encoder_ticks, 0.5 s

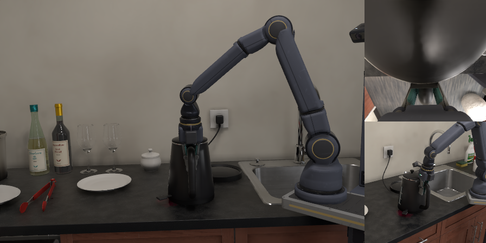R joints -27 16 -1 113 -10 49 77, 460 134 132, 10 -10 -99, -70 -71 0, 6. Camera -260 907 434, 69 -71 -15, -72 -69 -3
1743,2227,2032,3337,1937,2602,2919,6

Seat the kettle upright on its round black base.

1748,2210,2032,3318,1941,2637,2908,0
